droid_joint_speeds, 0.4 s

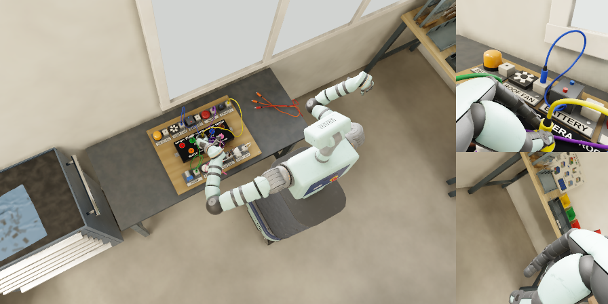R joints 68 4 65 132 -36 -122 9, 269 -520 1059, -25 -4 -97, 17 -99 0, 11, tips 13 23 104, 13 55 105, 5 37 62. L joints 7 74 -21 118 25 -56 152, 500 387 891, 62 -43 -65, -55 -83 2, 1, tips 16 -29 104, 15 -48 105, 6 -38 53. Torso joints 243. Base. Camera -154 722 2694, 26 -22 -94, -47 -88 7

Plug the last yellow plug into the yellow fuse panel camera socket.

[0.00, 0.01, 0.01, 0.01, 0.01, 0.00, -0.01, 0.87, 0.000, 0.000, 0.000, 0.000, 0.000, 0.000, 0.000, 0.000, 0.000, -0.05, -0.04, 0.10, 0.04, 0.07, -0.06, -0.08, 0.86, -0.004, 0.053, 0.015, -0.008, -0.053, 0.016, 0.000, 0.001, 0.014, 0.000, 0.000, 0.000, 0.000]
